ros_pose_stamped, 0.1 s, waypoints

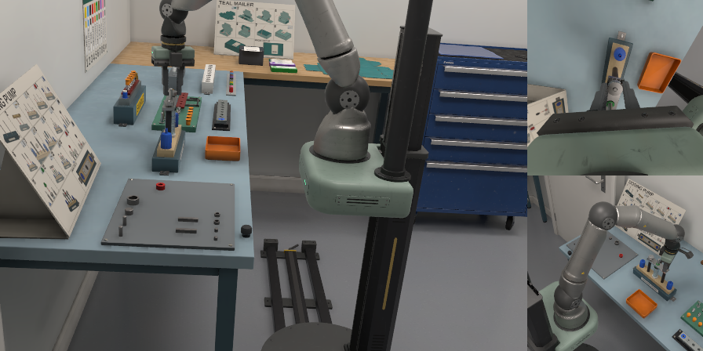R 505 -146 172, 0 0 -100, -95 -31 0, 27. Base. Camera 348 1527 598, -7 -93 -37, -100 4 7
pose: {position: {x: 0.5050, y: -0.1459, z: 0.1716}, orientation: {x: -0.808, y: 0.589, z: 0.000, w: 0.001}}
gripper: {position: 0.0268}
base: {forward: 0.0000, left: 0.0000, turn_left: 0.000}

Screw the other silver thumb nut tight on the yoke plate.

pose: {position: {x: 0.5054, y: -0.1454, z: 0.1725}, orientation: {x: -0.635, y: 0.772, z: 0.000, w: 0.001}}
gripper: {position: 0.0000}
base: {forward: -0.0001, left: -0.0004, turn_left: 0.000}
